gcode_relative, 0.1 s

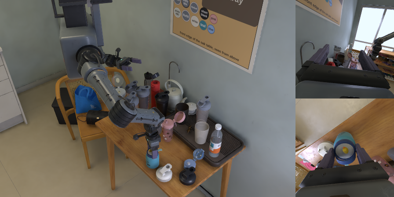R 312 -394 109, 1 0 -100, -12 99 0, 66. L 312 147 354, 70 -69 17, -70 -71 0, 94. Base. Camera 87 -1533 1410, 14 77 -62, 98 -19 -2

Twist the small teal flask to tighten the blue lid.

T1 G91 G1 X-0.6 Y0.8 Z-0.1 A0.0 B0.0 C-1.0 S55.7
